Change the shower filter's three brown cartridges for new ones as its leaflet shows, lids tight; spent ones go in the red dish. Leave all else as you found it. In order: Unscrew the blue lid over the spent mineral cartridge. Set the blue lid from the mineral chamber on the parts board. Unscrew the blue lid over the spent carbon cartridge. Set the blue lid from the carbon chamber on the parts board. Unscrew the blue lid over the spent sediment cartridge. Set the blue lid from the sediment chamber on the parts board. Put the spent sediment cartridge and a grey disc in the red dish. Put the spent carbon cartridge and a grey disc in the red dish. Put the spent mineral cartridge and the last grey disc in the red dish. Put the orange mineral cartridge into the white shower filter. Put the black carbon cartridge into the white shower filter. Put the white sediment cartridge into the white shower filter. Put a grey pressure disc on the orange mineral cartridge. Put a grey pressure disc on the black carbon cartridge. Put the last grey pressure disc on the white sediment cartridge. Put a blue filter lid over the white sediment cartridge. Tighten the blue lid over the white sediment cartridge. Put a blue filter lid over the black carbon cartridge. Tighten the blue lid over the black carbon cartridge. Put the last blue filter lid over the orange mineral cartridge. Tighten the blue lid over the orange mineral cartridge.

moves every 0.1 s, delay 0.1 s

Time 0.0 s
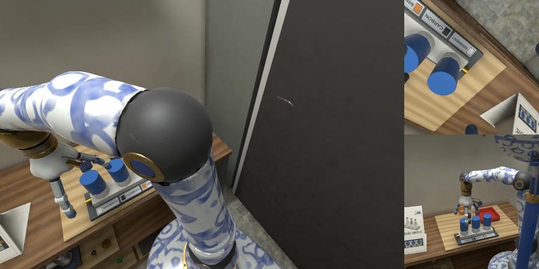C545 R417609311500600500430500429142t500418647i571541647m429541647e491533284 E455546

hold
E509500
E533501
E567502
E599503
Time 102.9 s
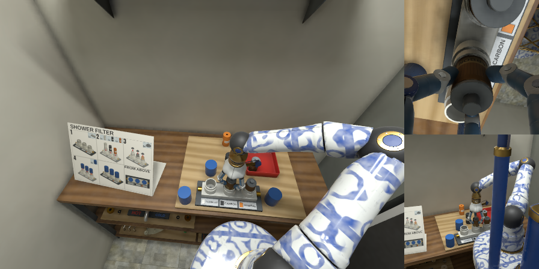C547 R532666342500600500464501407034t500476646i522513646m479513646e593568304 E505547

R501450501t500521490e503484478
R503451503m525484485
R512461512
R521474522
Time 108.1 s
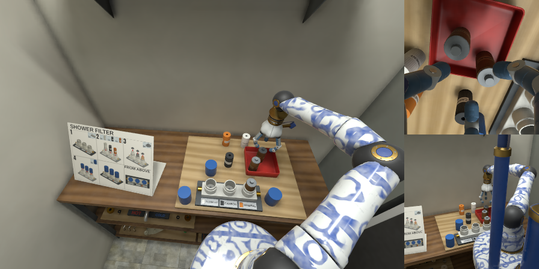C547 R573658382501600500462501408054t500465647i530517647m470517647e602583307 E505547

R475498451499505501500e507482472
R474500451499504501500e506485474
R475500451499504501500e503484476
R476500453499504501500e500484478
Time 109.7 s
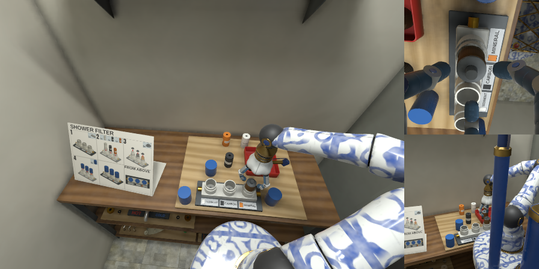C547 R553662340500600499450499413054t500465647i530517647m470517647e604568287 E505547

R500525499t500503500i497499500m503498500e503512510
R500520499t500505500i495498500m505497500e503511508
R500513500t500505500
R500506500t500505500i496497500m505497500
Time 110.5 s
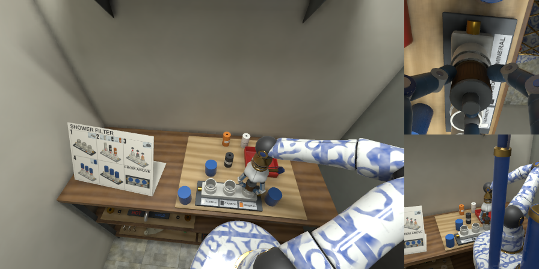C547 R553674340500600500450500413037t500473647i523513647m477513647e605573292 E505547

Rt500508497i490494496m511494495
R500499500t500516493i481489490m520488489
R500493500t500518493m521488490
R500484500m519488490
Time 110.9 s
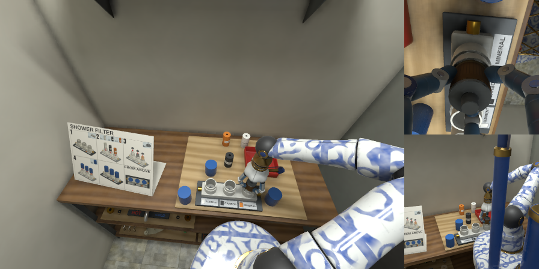C547 R553673340500600500450500413034t500474647i521512646m479513646e605573292 E505547

R500471501m518488491
R500460501i482489490m519487490e497485482
R501457500t500520491i479487488m522486488e498486481
R503461502500499500500t500522490i477486486m525485486
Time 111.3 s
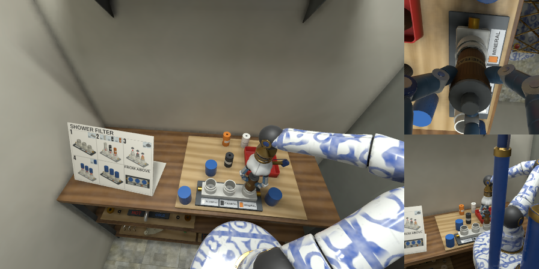C547 R553659341500600500450500413033t500474647i521512646m479513646e604567286 E505547

R510476510500497500500t500523489i476485485m526484485
R518493519499494500500
R527508527499491500500m525483485
R532516531500490500500
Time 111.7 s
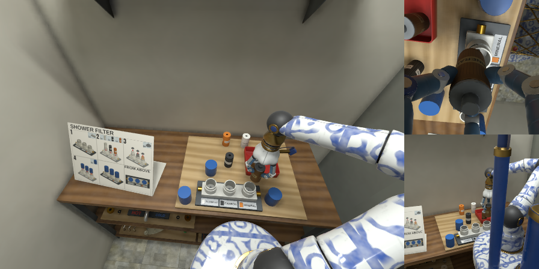C547 R559652346500600499456499410033t500475646i520512646m479513646e605566283 E505547

R534519532501489500500
R535519533501489500500e510527515
R535520534501489499500e508528517
R534520533501489499500
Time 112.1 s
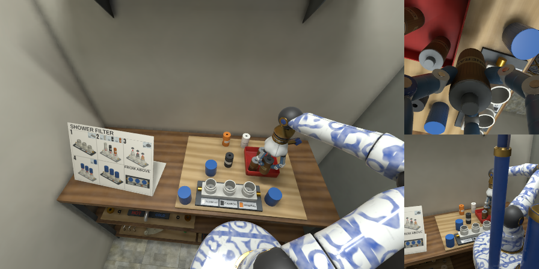C547 R573660361499600499471499404033t500475646i520512646m479512646e609577290 E504547

R531518530501490499500
R526516525501491499500
R516515516502493499500
R507514507502496499500
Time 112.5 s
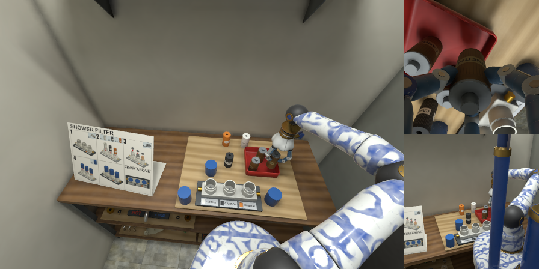C547 R586668373499600499486499401033t500475646i520512646m479512646e610589298 E505547

R503508502501498499500t500522490i477484485
hold
hold
hold
R500506500
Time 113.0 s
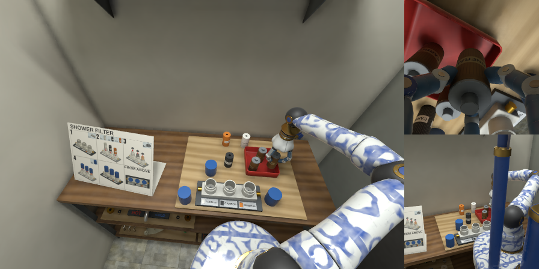C547 R587671374500600500488500401033t500474646i520512646m479512646e610590298 E505547

R500514500i477484485m524482485
R499523500e503514503
R499527500e503517504
R500522500e502513503
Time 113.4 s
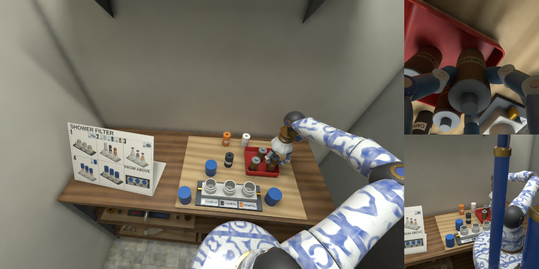C547 R587677374500600500488500401033t500474646i520512646m479512646e611593299 E505547

R500514499t500517493i483487490m519487490
Rt500506498i494495497m507495497
Rt500499500i501500500m499500500
Rt500499500i501501500
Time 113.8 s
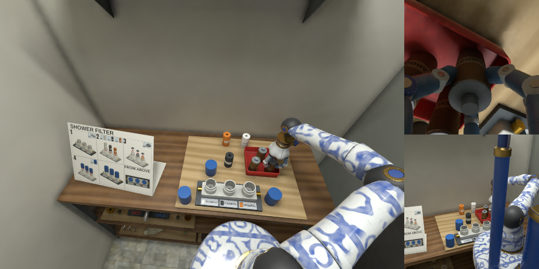C546 R587683374500600500488500401034t500474647i521512646m479512646e612597300 E505547

Rt500498500i501501500m499501500
Rt500498500i501501500m498501500
Rt500495500i505503500m495503500
Rt500493500i508504500m493504500
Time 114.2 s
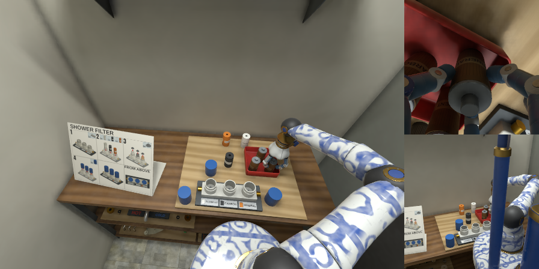C547 R587683373500600500488500401040t500471647i523514646m476514646e612597300 E505547

Rt500495500
Ri504502500
hold
hold
R500492500
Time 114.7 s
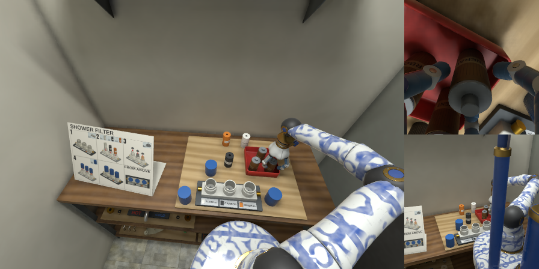C547 R587683373500600500488500401054t500465647i530518646m470517646e612597300 E505547

R500482500
R499468501
R497457503e495480497
R488460511500502500500e490484507
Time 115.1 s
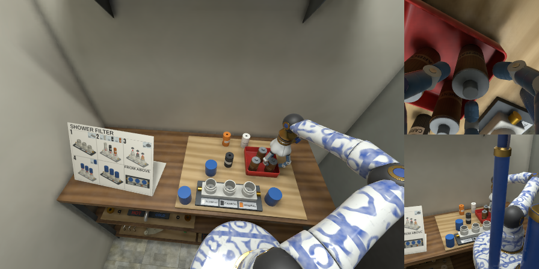C547 R587675374500600500488500401054t500465647i530518646m470518646e611592299 E505547

R478470520500504500500e484489519
R467486529499505500500e478498531
R461499534499506500500e473506538
R458506536500507500500e469509540
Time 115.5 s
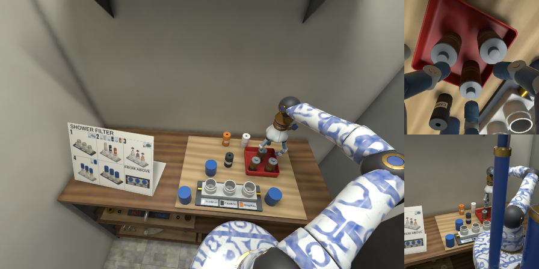C547 R578663382500600500483500401054t500465647i530518646m470518646e604588307 E504547

R458507536500507500500e467511537
R458507536501507500500e464512536
R458508536501507499500e460514534
R458507536501507499500
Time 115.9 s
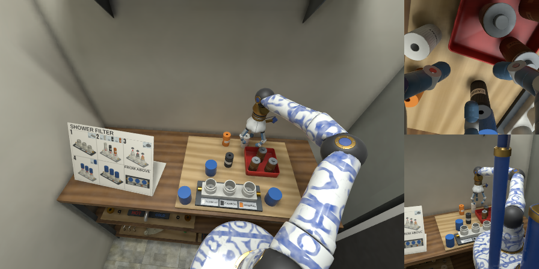C547 R557666399499600499471499404054t500465647i530518646m470518646e584594327 E505547

R459508535501507500500
R461507534501506500500
R467507529501505499500
R477507520502504499500
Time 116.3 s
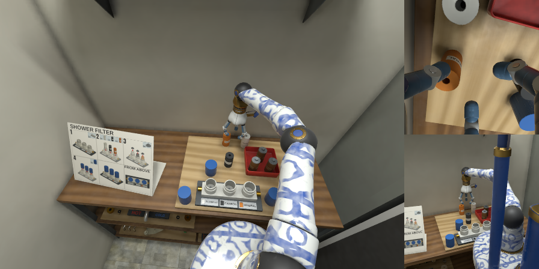C547 R541668413499600498463498407054t500465647i530518646m470518646e567600337 E505547

R488507511502503499500
R496504505
hold
hold
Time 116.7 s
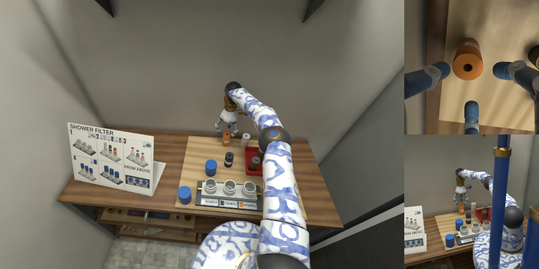C547 R534671418500600499459499409054t500465647i530518646m470518646e556604341 E505547

R501500500
hold
hold
R502506502500512500500
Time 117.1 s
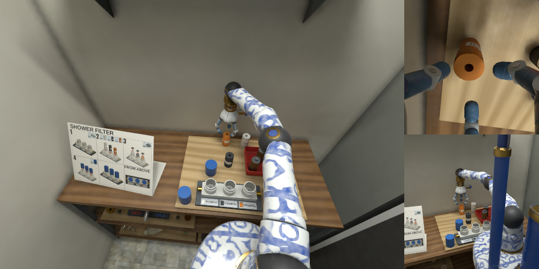C547 R534671418500600500459500409054t500465647i530518646m470518646e556604341 E505547

R503513503500522500500
R503521502500518500500
R502525501500510500500t500503500i498499500m502499500
R501522501t500505500i496498500m504498500
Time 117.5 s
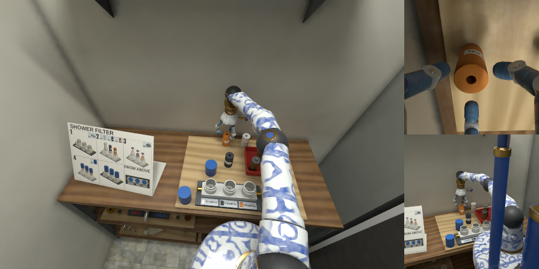C547 R535678419500600500439500421054t500465647i530518646m470518646e555607341 E504547

R500517501500501500500t500505500
R500509500t500505500i496498500m504498500
Rt500505500i496498500m504498500
Rt500505500i496498500m504498500
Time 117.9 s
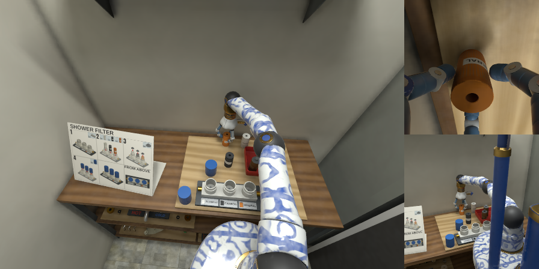C547 R536684420500600499437500422042t500472647i525515646m474515646e554611342 E505547

Rt500505500i496498500m504498500
Rt500505500i496497500m504497500
Rt500504498i496497498m505497498
R500498499t500512494i486491493m515491493
R500492499t500520490i477486486m524486486
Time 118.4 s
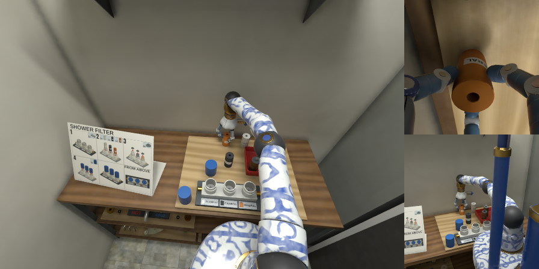C547 R536684420500600500437500422037t500475647i523514647m476514647e554611342 E505547

R500483499t500522490i474485485m526485485e505493498
R501470493t500515494i481489491m518489491e515482494
R504460484t500514494i482490491m517490492e526470490
R507460471500502501500t500515493i481489490m519489491e540463482
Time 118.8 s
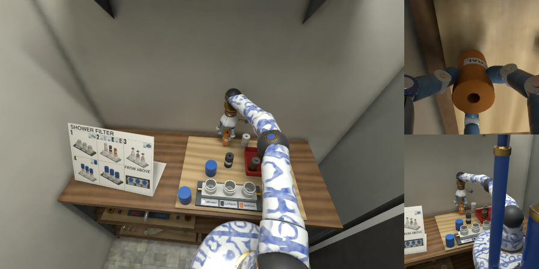C547 R536677418500600500437500422034t500477646i522513646m478513646e558607340 E505547

R509466459500503501500t500517492i478487488m521488489e547462476
R512475451499504500500t500519491i476486486m524487487e546465470
R512481447498504500500t500520490i475485485m525486486e542469467
R511484446498503501500e537473466
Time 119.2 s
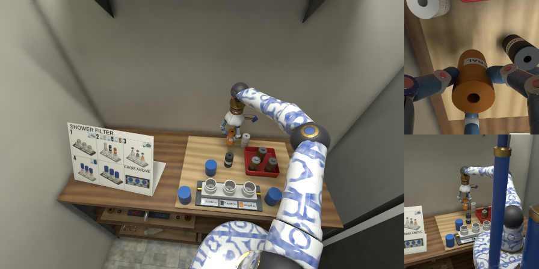C547 R540661399501600501433501425033t500477646i522513646m478513646e581587327 E505547

R512484446498503501500
R512484447498503501500
R512484447498503501500
R512484446498504501500e521477459
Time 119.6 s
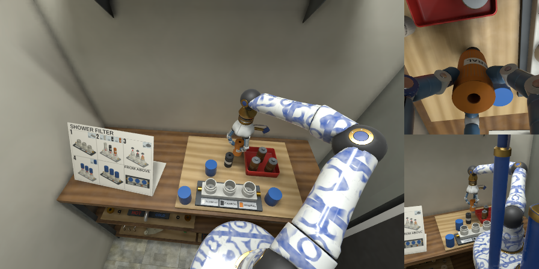C547 R544655379500600501431501428033t500477646i522513646m478513646e591577314 E505547

R512484446499504500500e520480457
R512486447499503500500
R511491449498503501500
R509506456498504501500
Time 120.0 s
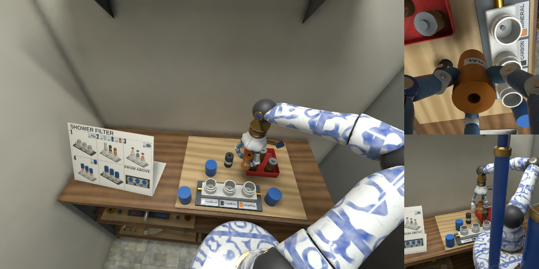C547 R550649356501600502427502432033t500477646i522513646m478513646e600568295 E505547

R508521466498504500500
R504524480498503500500
R501518492
R500510498
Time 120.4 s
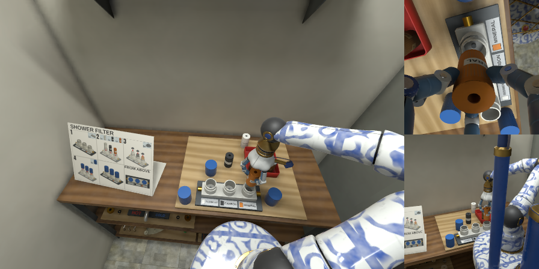C547 R553657341500600500423500436033t500477646i522513646m478513646e604566285 E505547

hold
R500500500t500517493i477487488m522488489
Rt500513494i482489491m518491492
R500500500
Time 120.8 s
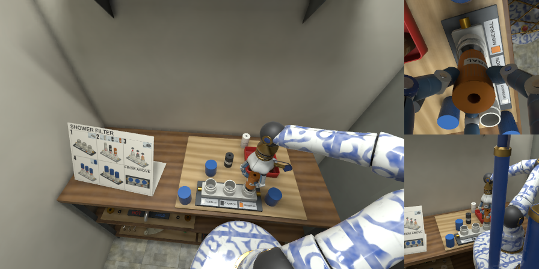C547 R553658341500600500423500436034t500477646i522513646m478513646e604566285 E505547

R501504500e503505501
R502509500
R501512500
R500511500500501500500
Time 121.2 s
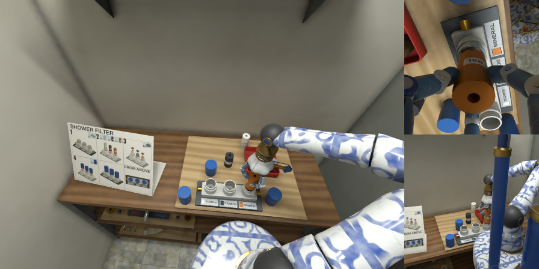C547 R553662341500600499423500436034t500477646i522513646m478513646e605568286 E505547

R500506500t500515494i480489490m519490491
R500502500t500514494i481490491m517491492
hold
hold
R500503500
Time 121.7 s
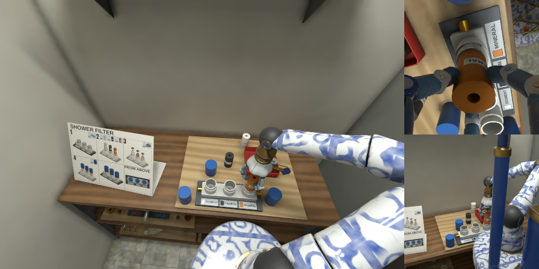C547 R553663341500600500423500437034t500477646i522513646m478513646e605569287 E505547

R500506500
R500508500
R500508500
hold
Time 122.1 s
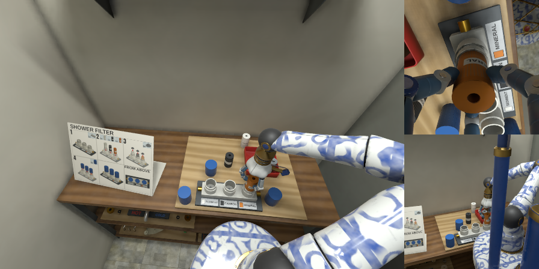C547 R553666341500600500423500437034t500477646i522513646m478513646e605569288 E505547

R500501500
hold
hold
R500504500
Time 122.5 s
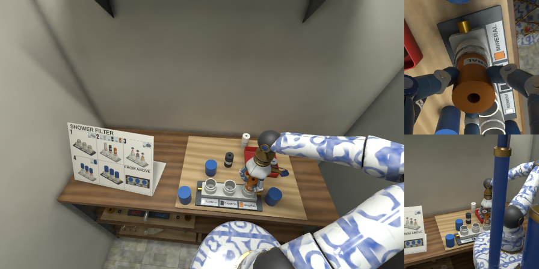C547 R553667341500600500423500437034t500477646i522513646m478513646e605570289 E505547

R500508500
R500513500
R500515499
R500512499t500515494i480489490m519490491
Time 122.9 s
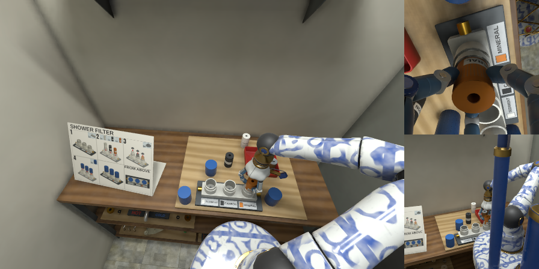C547 R553672341500600499423500437034t500477646i522513646m478513646e605571291 E505547

R500508500t500512495i483491492m516492493
Rt500504499i494497498m505497498e502505502
Rt500499500i501500500m499500500
Rt500499500i501501500m499501500
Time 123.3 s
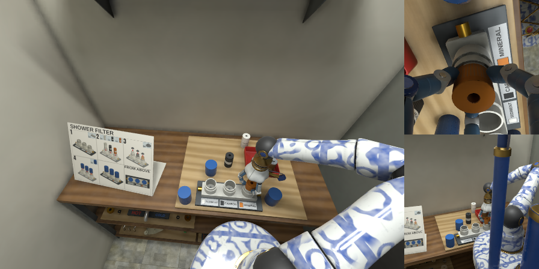C547 R553675341500600500423500437035t500476646i523514646m477514646e605573292 E504547

Rt500498500i501501500m499501500
Rt500498500i501501500m499501500
Rt500493500i505502500m495503500
Rt500492500i506503500m494503500
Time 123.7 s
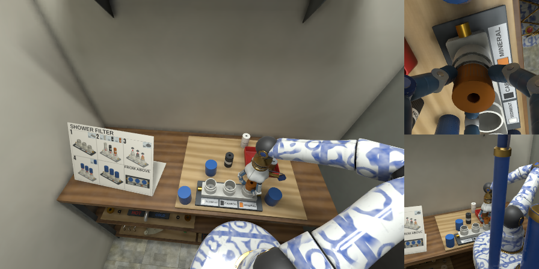C547 R553675341500600500423500437040t500473646i525515646m475515646e606574292 E505547

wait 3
Rt500499500
hold
hold
R500493500
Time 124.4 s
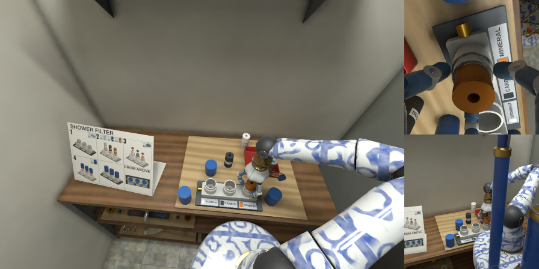C547 R553675341500600500423500437054t500465646i530518646m470518646e606574292 E505547

R500483500
R500473501
R499468504
R494477515
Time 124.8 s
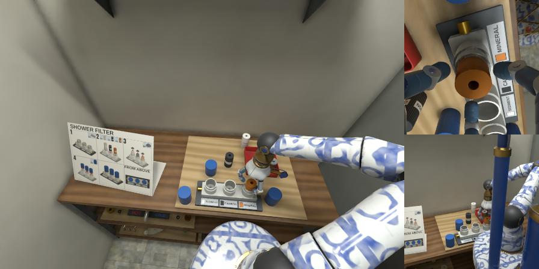C547 R553668341500600500423500437054t500465646i530518646m470518646e605570289 E505547

R488492527e492506524
R483504539e489514538
R480510546e484518545
R478513549e480520545
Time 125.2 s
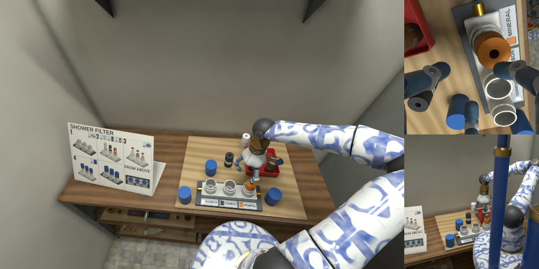C547 R549663352500600499423499437054t500465646i530518646m470518646e601571297 E505547

R478514549e477521542
R480513547e476521538
R482511543e476520533
R486509532
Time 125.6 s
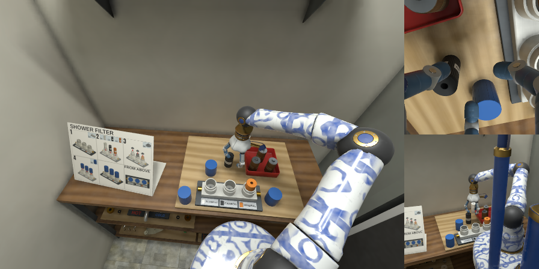C547 R539668373500600498423499436054t500465646i530518646m470518646e591581316 E505547

R491505520
R496502510
hold
hold
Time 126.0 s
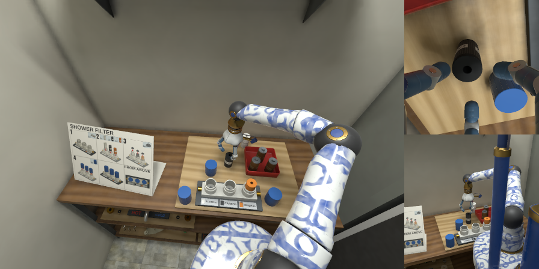C547 R535671383500600499423499437054t500465646i530518646m470518646e585585324 E505547

hold
hold
R501506501
R502513502
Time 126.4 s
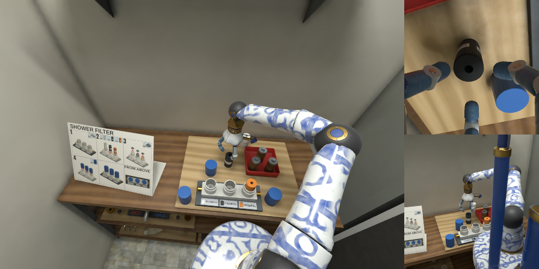C547 R535671383500600500423500437054t500465646i530518646m470518646e585585324 E505547

R502521502
R502526501t500502500i498499500m502499500
R501523500t500504500i496498500m503498500e501514505
R500516499t500504500m503498500
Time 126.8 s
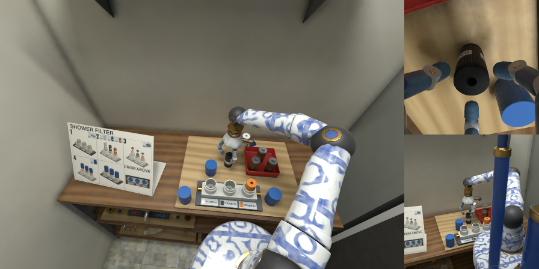C547 R536679384500600500423500437054t500465646i530518646m470517646e585589325 E505547

R500508500t500504500i497498500m503498500
Rt500504500i497498500m503498500
Rt500504500i497498500m503498500
Rt500504500i497498500m503498500
